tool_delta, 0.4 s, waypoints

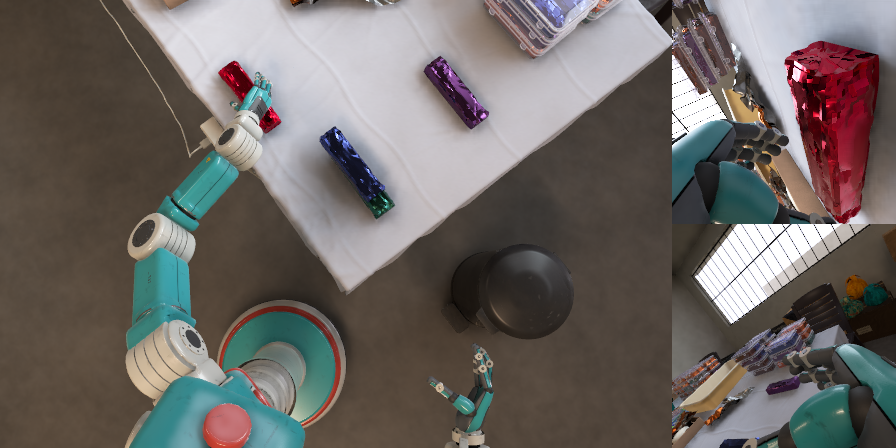R 162 756 -115, -57 0 82, 82 -2 57, 63, tips 10 -8 81, 14 69 82, 3 70 83, -8 70 80, -19 69 68. L -172 960 355, -50 61 61, -80 -5 -60, 56, tips 10 2 82, 14 -64 83, 2 -64 83, -8 -64 80, -18 -64 70. Camera 1003, -1 99 11, 100 1 0

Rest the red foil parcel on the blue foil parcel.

R500500500 L515496518499499500491t500493500i500504500m500501500r500504500l500503501
